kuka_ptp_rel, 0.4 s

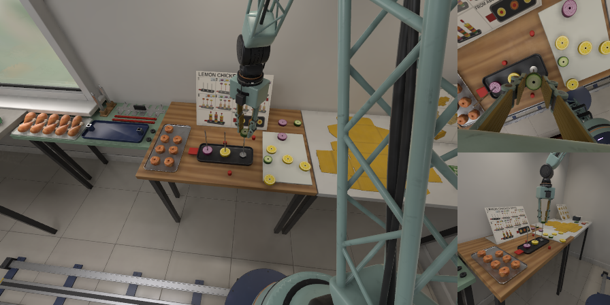R joints -18 32 116 0 32 50, 663 209 198, 0 0 -100, -53 -85 0, 40. Torso joints 163. Camera 55 218 786, 62 7 -78, 11 -99 0

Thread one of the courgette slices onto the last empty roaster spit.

PTP_REL {A1 0.00, A2 5.03, A3 1.47, A4 -0.01, A5 -6.51, A6 0.01}
GRIP(37.7)
